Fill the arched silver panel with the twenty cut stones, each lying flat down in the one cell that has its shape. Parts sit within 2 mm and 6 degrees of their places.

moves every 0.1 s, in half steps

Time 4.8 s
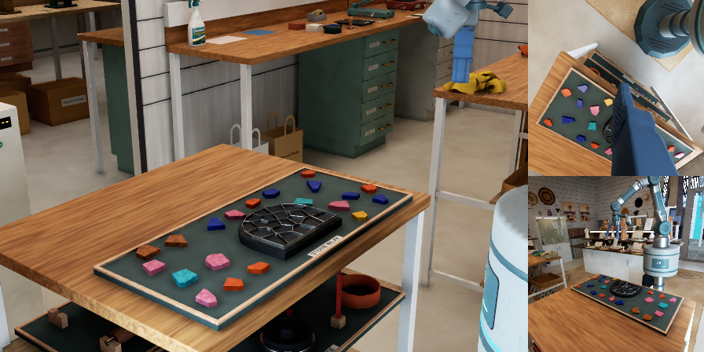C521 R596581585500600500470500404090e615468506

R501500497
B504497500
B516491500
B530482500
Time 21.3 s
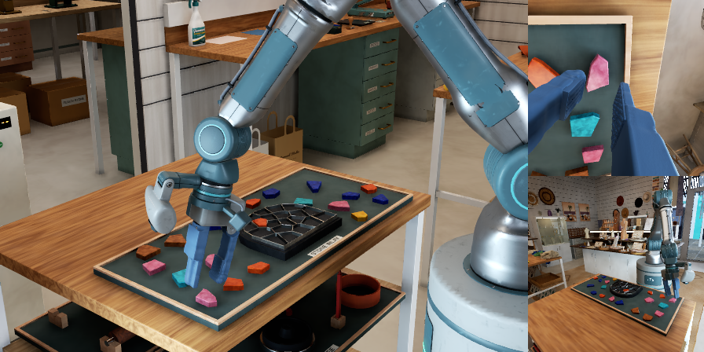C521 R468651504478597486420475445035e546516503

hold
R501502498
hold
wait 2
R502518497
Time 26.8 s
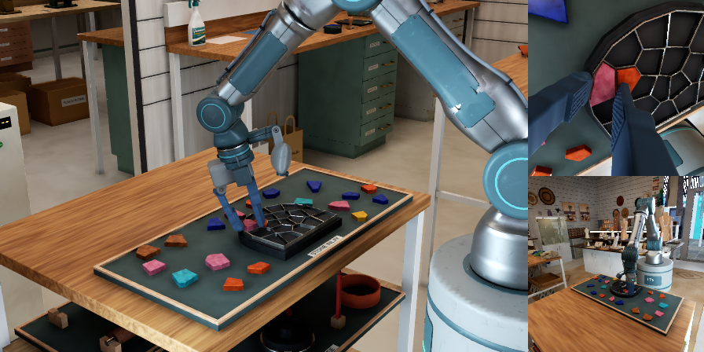C521 R494652567526596504595474516035e543526530

hold
hold
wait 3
R502502496
R504500496
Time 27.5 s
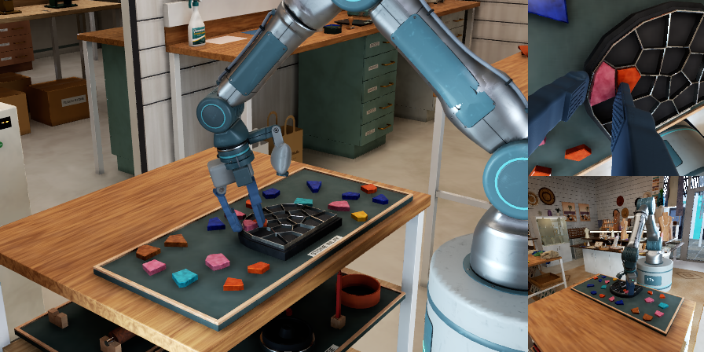C521 R494652567526596504595474517032e543526530

R506490497
R505478494500502500522
R494470481500516502500
R482472460500534504500
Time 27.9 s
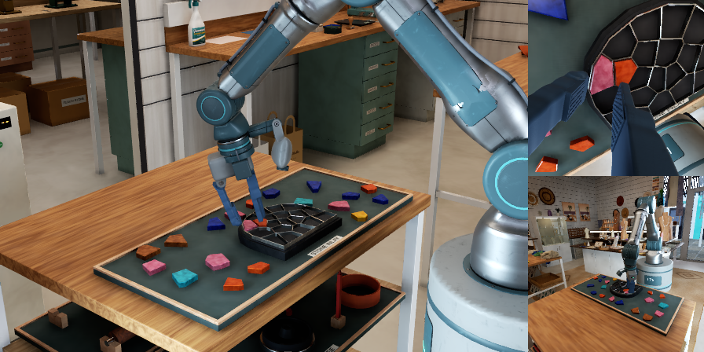C521 R494648565525597502596475510038e544524528

R470484432501560508500
R461494406502582512500
R457500394504594514500
R456504396504594513500
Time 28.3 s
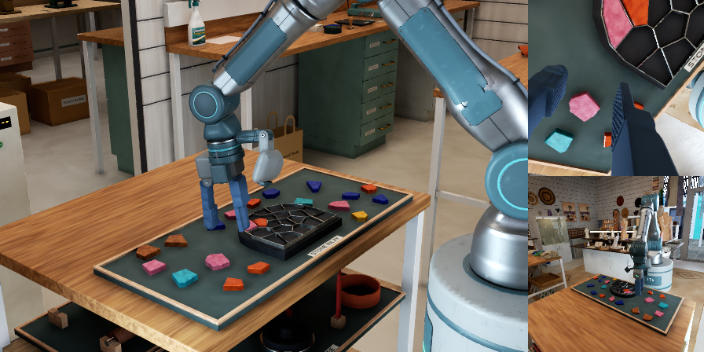C521 R486646547516598492588482455054e545521523

R464522413505582511500
R472536434503562508500
R487530461501534504500
hold
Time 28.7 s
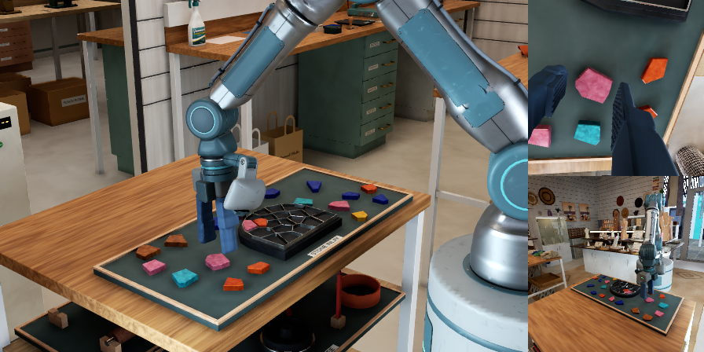C521 R481651536508599490566487426054e543521518

R503502497
R503502500500500500500
hold
R501502496
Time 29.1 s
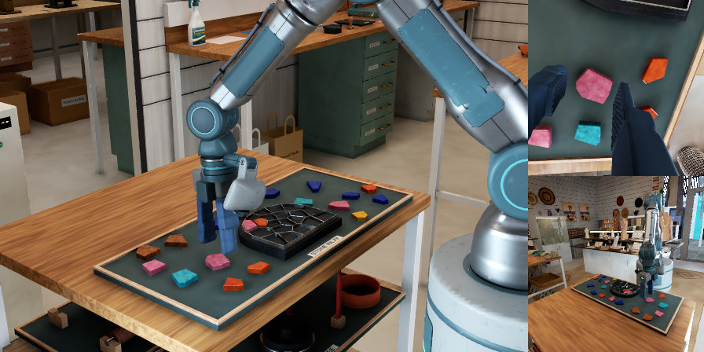C521 R481651536508599490566487426054e543521518

hold
hold
hold
R504500498
hold
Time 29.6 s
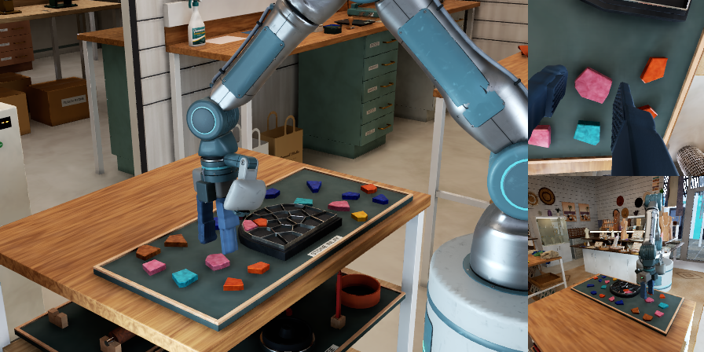C521 R481651536508599490566487426054e543521518

hold
hold
R500516497
R498532499500500503500
R498538499
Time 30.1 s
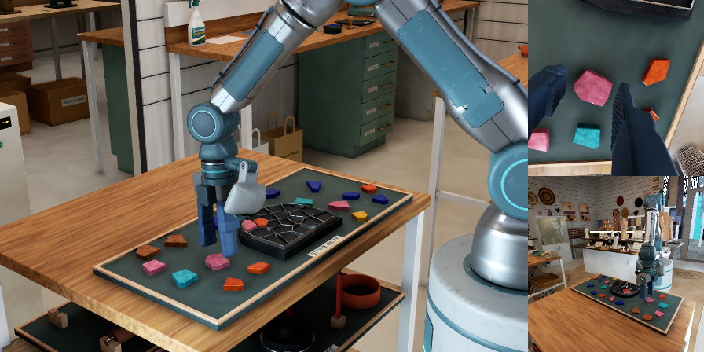C521 R481654536508599490566487426054e542523519

R500530497
R501520496
R503512497500500500500
hold
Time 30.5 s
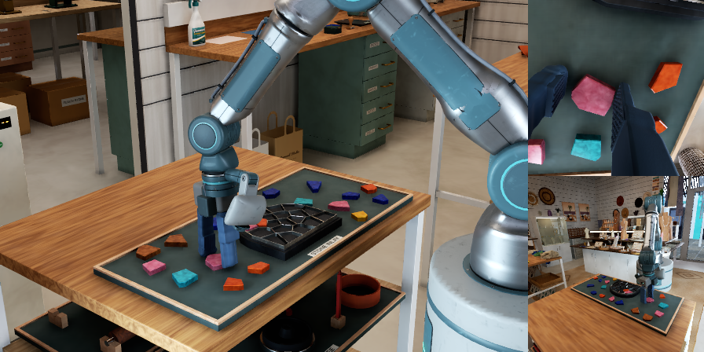C521 R481659536507599490566487426054e540525519

hold
hold
R501502496500500500480
hold
hold
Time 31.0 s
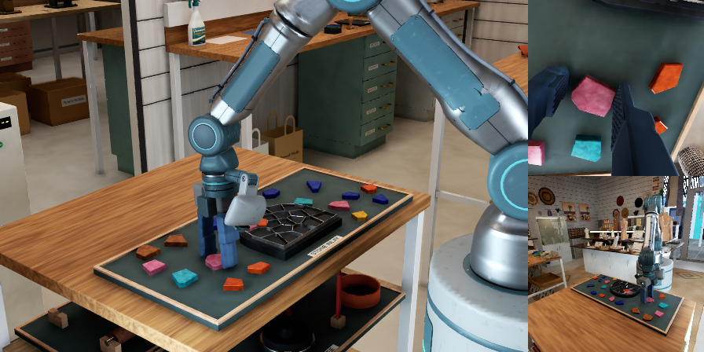C521 R480659536507599490566487426046e539525520

hold
hold
hold
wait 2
R501476498
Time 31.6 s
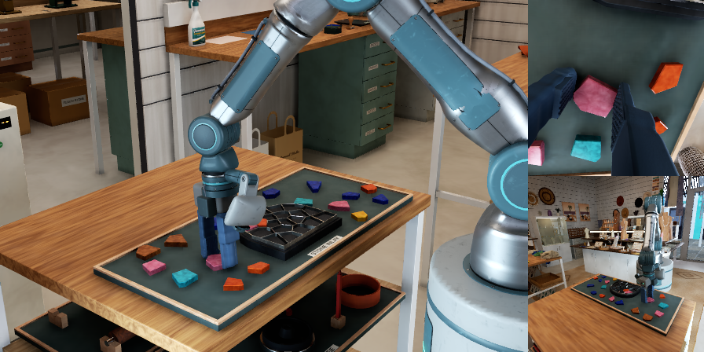C521 R481659536508599490566487426045e539525520

R501454498500502500500
R507442504500516500500
R515452513500534500500
R525470527500562500500
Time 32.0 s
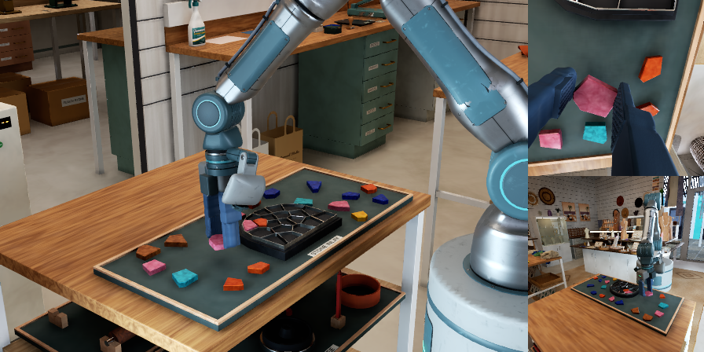C521 R482648539505599488554487416045e545520519

R531488537500584500500
R535500542500598500500
R537502545500600500500
R537502545500598500500
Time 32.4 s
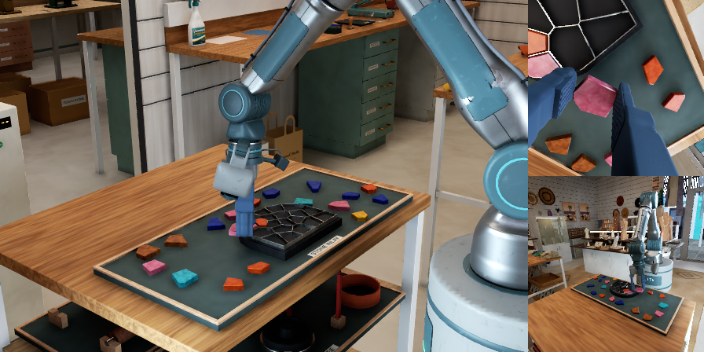C521 R489648548497599487489486402045e552516523

R535502544500594500500
R531508536500580500500
R523514527502562499500
R513512513502536499500
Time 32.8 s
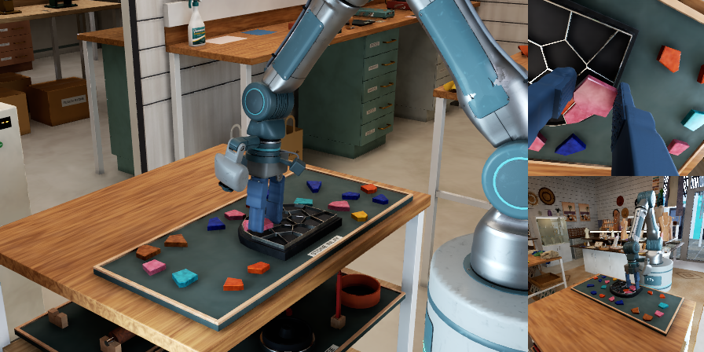C521 R494649555491599489441486421045e557514526

hold
hold
hold
R502506496
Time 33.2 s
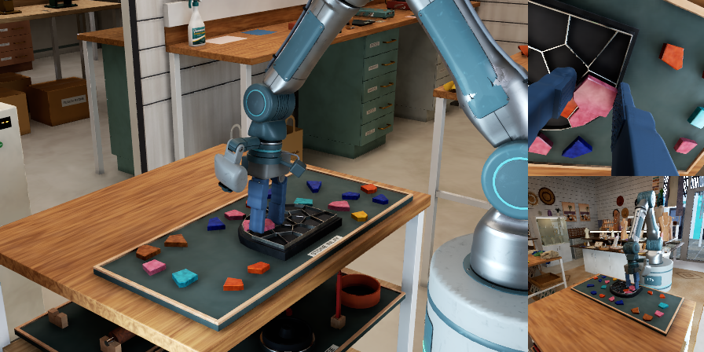C521 R495650556491599490439486422045e557514526

R502512496
R502514496
R500508497
R502506499
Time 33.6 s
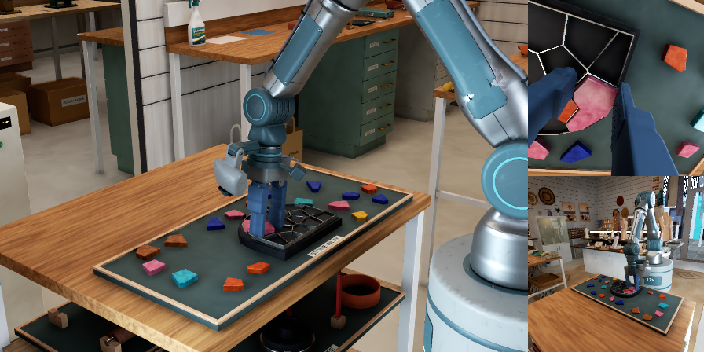C521 R494652555491599490439486422045e556515527

hold
hold
hold
R502502496501500502510
R502502496501500502505
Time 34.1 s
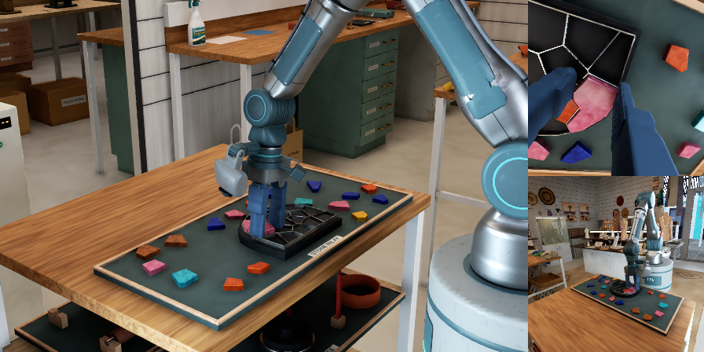C521 R495652556491599490439486422045e556515527

hold
hold
hold
hold
R499488496
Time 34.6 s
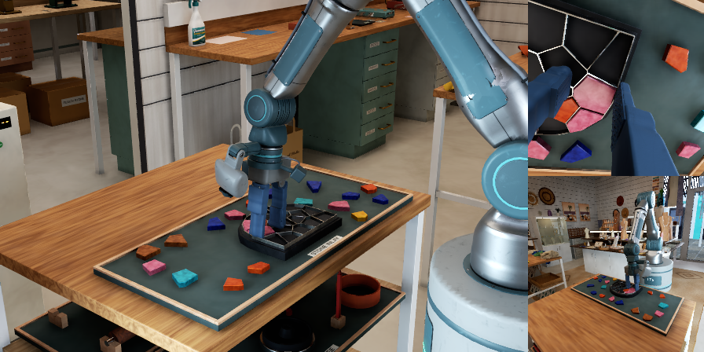C521 R495652555490599490439487422049e556515527

R495476494500502500500
R482470497500506500500
R463474500500512500500
R429484503498524501500
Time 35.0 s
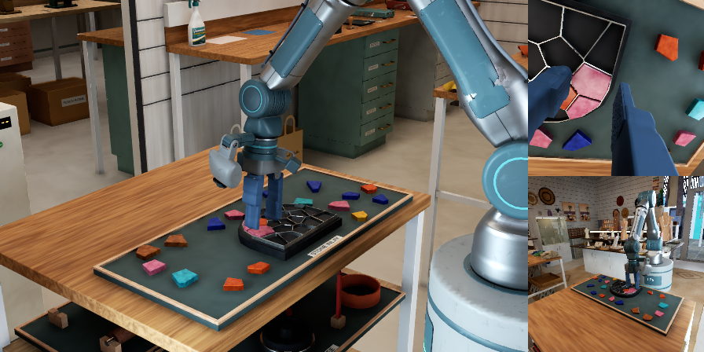C521 R491647555490599491436486424050e557514525

R399494502497532503500
R383502502497536503500
R382502501497536503500
R383500501499538504500
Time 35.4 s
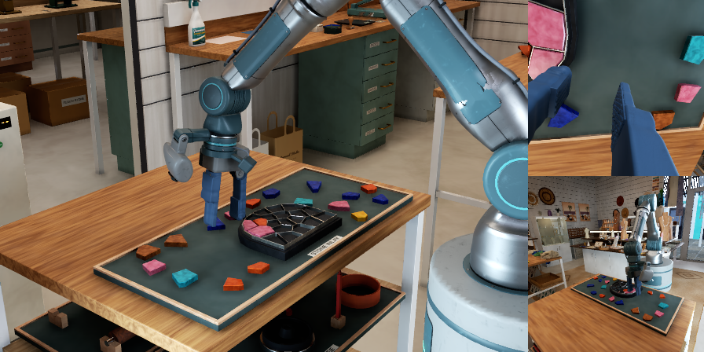C521 R469646556487599491420485442050e546522526

R386502501499536504500
R403518500500532504500
R427532500500524504500
R461528499
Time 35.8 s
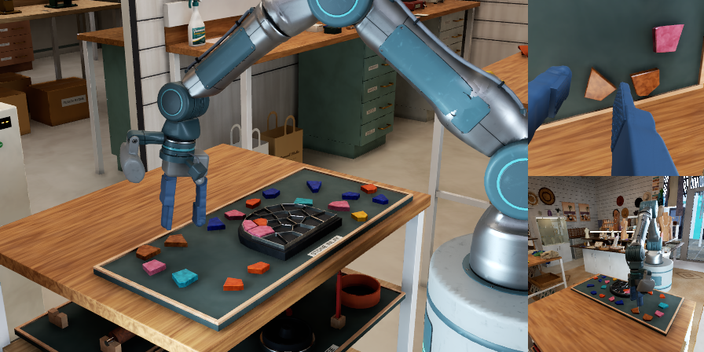C521 R449649557484599494409483461050e534533527

hold
R501500496
hold
hold
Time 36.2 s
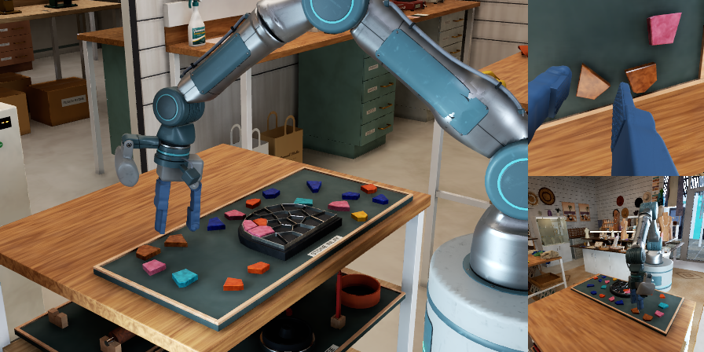C521 R447651557483598494409482462050e533534527

R503518497
R504530495
R504536495500502500500
R503528497
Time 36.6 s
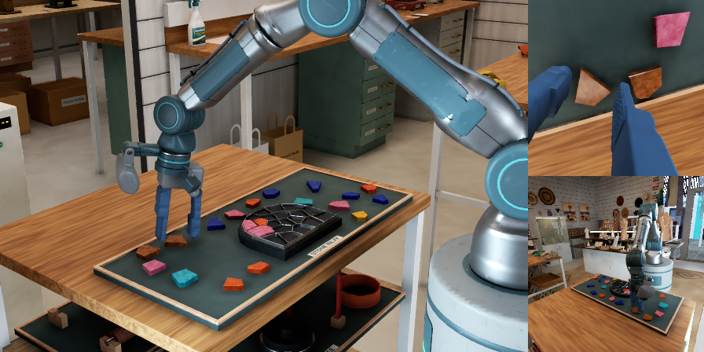C521 R447655557483598494409482463050e532536528

R503520497
R503512499
hold
hold
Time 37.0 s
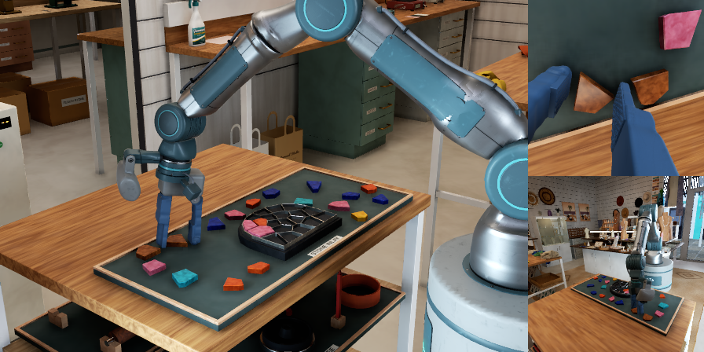C521 R447658557483598494409482463050e531537528

R501500496502500501480
hold
hold
hold
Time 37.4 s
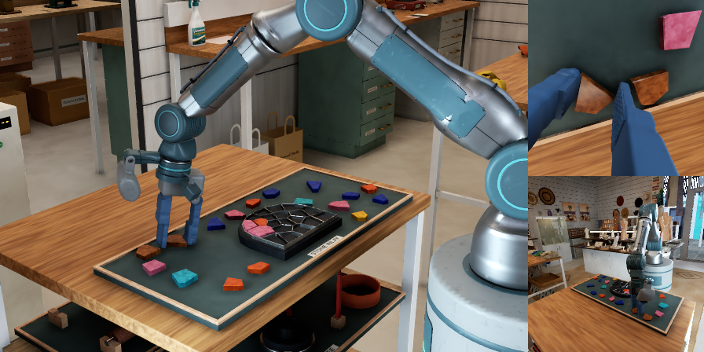C521 R447658557483598495409482463040e531537528

hold
hold
R503478497
R507456498500502500500
R524442498500512500500
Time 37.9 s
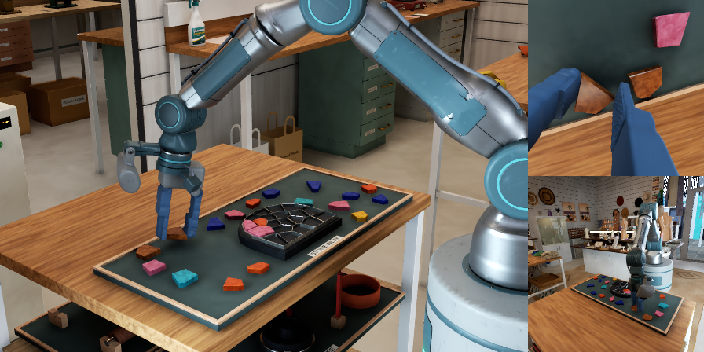C521 R448652557482598495408482464040e533534527

R549450498500526500500
R589470498500546500500
R622488500500564500500
R641500502500572500500
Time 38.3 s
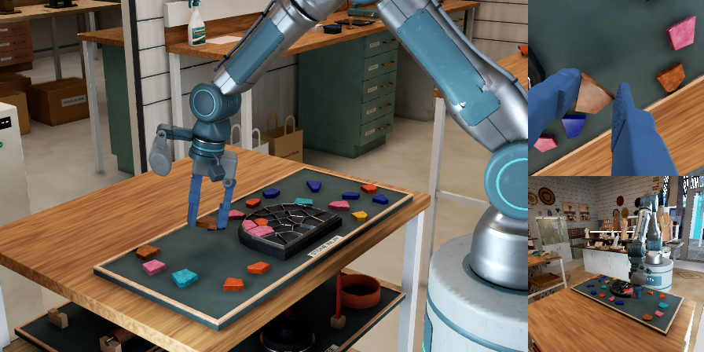C521 R467647557481598501402481498040e545522524

R644500502500574500500
R643502501500574500500
R638502500500574500500
R618510500499562498500
